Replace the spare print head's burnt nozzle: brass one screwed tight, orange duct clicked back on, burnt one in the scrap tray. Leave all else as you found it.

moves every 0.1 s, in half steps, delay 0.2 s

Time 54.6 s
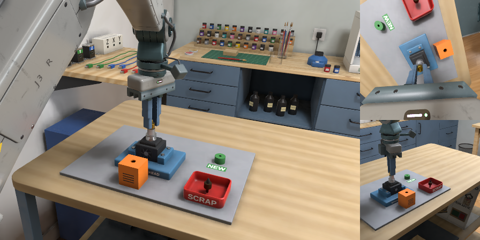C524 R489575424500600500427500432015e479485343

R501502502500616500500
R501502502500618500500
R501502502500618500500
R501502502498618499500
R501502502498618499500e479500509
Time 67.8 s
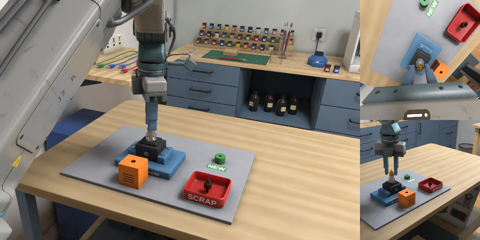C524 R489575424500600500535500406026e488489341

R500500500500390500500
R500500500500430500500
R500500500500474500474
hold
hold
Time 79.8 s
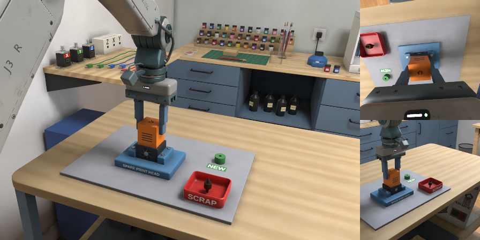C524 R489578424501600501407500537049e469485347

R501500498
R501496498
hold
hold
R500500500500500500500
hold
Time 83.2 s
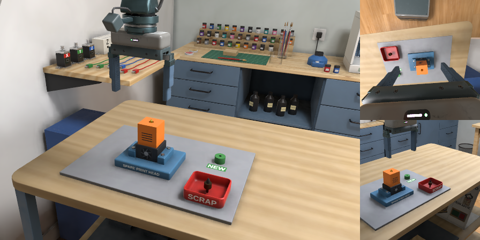C524 R485550410500600500407500537110e463471328

done
